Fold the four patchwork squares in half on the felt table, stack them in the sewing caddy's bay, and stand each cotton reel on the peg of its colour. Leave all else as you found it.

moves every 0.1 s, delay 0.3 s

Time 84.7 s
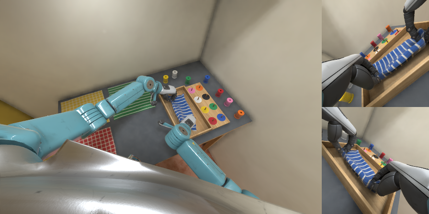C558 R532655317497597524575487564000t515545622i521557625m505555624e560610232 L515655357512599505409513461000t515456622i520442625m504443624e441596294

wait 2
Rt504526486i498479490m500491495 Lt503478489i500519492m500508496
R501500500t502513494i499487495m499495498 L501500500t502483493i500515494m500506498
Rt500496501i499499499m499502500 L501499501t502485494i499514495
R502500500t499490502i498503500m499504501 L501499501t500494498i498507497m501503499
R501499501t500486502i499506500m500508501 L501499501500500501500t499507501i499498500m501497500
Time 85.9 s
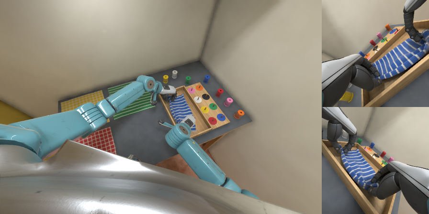C558 R531655317495597522576490564016t515531624i521562625m504562625e560610232 L514655357510599504409511461009t515464624i521440625m504440625e441596295

R501495502490500512500t500496500i500504500m500504500 L502495500494500514500m500497500
R501495501489500513500t500497500m500503500 L501495501493500516500t500504500i500496500m500496500
R496495499490500512500 L497495499494500515500
R489497497491500511500 L489497496495500514500
R484498494492500509500 L484498493496500511500
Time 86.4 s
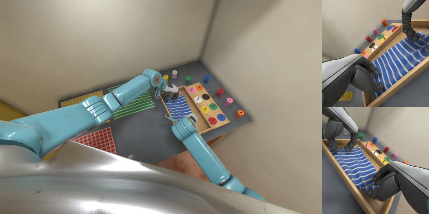C558 R531654317484598512576505565026t515526624i521567625m504567625e561610234 L514654357496600498408495461025t515473624i521433626m504433625e446592299

R483498493494500506500e496499505 L483498493497500507500
R486496494t500499500i500501500e501499505 L486495495
R491491497500500500500 L491491496
R495484498503500497500t500498500i500502500m500501500 L495484497501500497500t500501500i500499500m500499500
R496478498505500495500 L496479498503500493500
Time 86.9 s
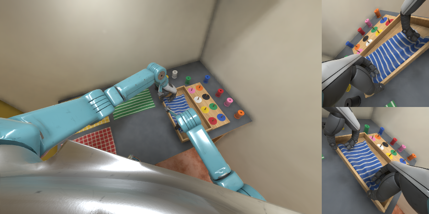C558 R524652314466594497573528562029t515525624i521569625m504569625e558609236 L508652354474596489412472463030t515476624i521431626m504431626e449589303

R497477498506500493500i500502500m500502500e501499503 L497477499503500491500t500502500i500498500m500498500
R498478499506500492500e507497508 L497478499503500491500
R499483499505500493500t500499500e508497509 L498482500503500492500
R499489499504500495500e504498506 L499489500502500494500
R499494499 L500494500501500496500
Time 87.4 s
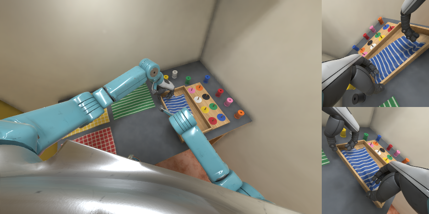C558 R522642314474596504575518564033t515523624i521571625m504571625e558609238 L505642353483598493409482462033t515477624i521429626m504429626e440590301

R500497500501500499500
hold
hold
hold
L504500502502502500500t501502500i500499500m500499500
